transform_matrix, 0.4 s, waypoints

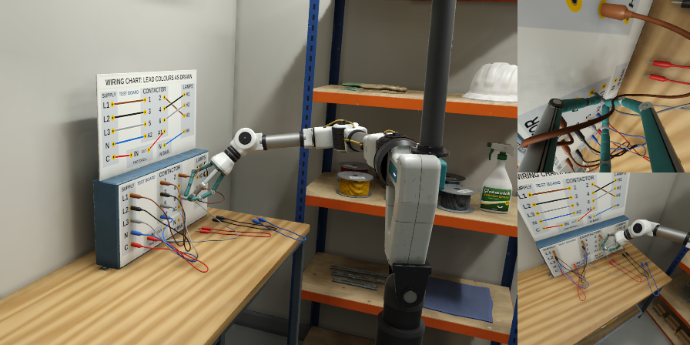R 688 -468 995, 66 25 -71, -72 49 -49, 7, tips 0 -13 198, 5 7 198, -5 7 198. Base. Camera 269 1229 1525, 10 -97 -24, -99 -11 5
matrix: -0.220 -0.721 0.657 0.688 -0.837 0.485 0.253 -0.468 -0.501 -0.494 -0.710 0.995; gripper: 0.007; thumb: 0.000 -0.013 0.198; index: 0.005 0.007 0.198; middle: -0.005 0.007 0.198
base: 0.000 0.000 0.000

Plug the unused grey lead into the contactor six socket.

matrix: -0.219 -0.721 0.658 0.698 -0.838 0.485 0.252 -0.469 -0.500 -0.496 -0.710 0.992; gripper: 0.021; thumb: 0.000 -0.013 0.199; index: -0.009 -0.018 0.188; middle: 0.008 -0.019 0.189
base: 0.000 0.000 0.001
